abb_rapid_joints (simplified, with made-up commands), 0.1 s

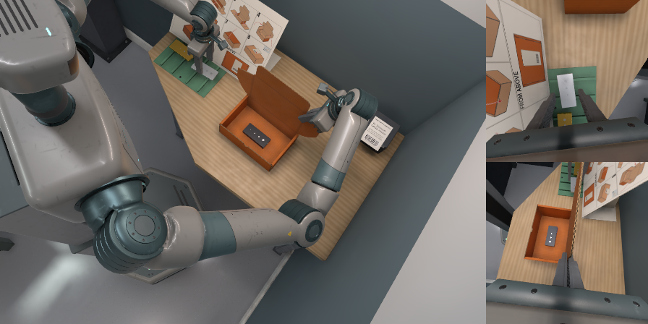R joints 54 18 -46 79 73 -100 -67, 646 -59 1059, -17 38 -91, 92 40 -1, 2. L joints 41 56 -67 114 59 -82 -5, 472 329 920, 0 0 -100, -85 -52 0, 58. Torso joints 917. Base. Camera 180 -358 2099, 20 23 -95, 89 -45 8
T_ROB_R: MoveAbsJ [54.5,18.1,-46.2,79.0,72.6,-100.3,-67.2], v10, fine, tool0;
T_ROB_R: g_MoveTo 2.1;
T_ROB_L: MoveAbsJ [40.6,56.5,-66.8,113.6,58.7,-82.4,-4.9], v10, fine, tool0;
T_ROB_L: g_MoveTo 57.5;
Set_torso [917.0];
Set_base [0.0,0.0,0.0];

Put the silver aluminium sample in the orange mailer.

T_ROB_R: MoveAbsJ [54.5,18.1,-46.2,78.9,72.7,-100.4,-67.1], v10, fine, tool0;
T_ROB_R: g_MoveTo 0.0;
T_ROB_L: MoveAbsJ [40.3,56.3,-67.0,113.3,58.3,-82.1,-5.0], v20, fine, tool0;
